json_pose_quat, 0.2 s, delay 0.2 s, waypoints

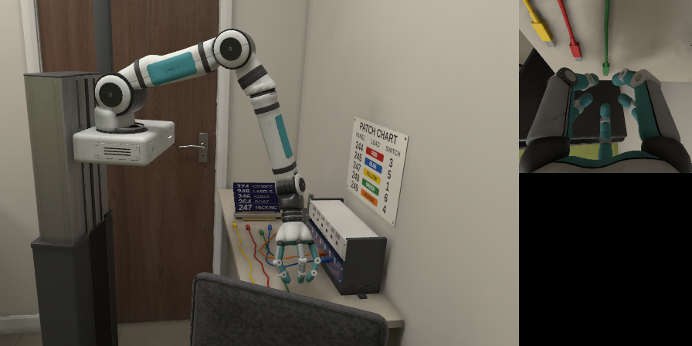R 592 -179 86, 12 -48 -87, 74 -53 40, 46, tips 0 -31 147, 29 -10 147, 18 25 146, -18 25 147, -29 -10 146. Base. Camera 500 -1167 651, -2 96 -27, 100 4 5
{"arm": {"position": [0.592, -0.179, 0.086], "rotation": [0.253, 0.875, 0.410, -0.051], "gripper": 0.046, "thumb": [0.000, -0.031, 0.147], "index": [0.029, -0.010, 0.147], "middle": [0.018, 0.025, 0.146], "ring": [-0.018, 0.025, 0.147], "little": [-0.029, -0.010, 0.146]}, "base": [0.000, 0.000, 0.000]}

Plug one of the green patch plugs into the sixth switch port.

{"arm": {"rotation": [0.254, 0.873, 0.413, -0.047], "thumb": [0.000, -0.031, 0.146], "middle": [0.016, 0.023, 0.146], "ring": [-0.019, 0.025, 0.147]}}
